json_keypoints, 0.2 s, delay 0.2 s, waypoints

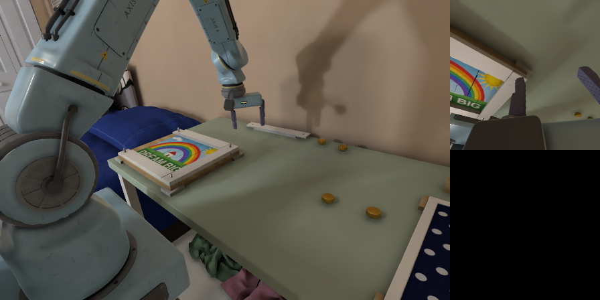R 553 120 89, 1 -2 -100, 75 -66 2, 72. Base. Camera 46 -381 341, 60 67 -42, 71 -70 -10
{"arm": {"points": [551.9, 121.7, 209.4, 518.7, 149.7, 88.6, 587.7, 89.3, 90.4]}, "base": [0.0, 0.0, 0.000]}

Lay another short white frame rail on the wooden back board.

{"arm": {"points": [653.6, 114.6, 197.5, 613.2, 118.9, 75.7, 704.3, 108.9, 79.6]}, "base": [-0.7, 0.0, 0.000]}
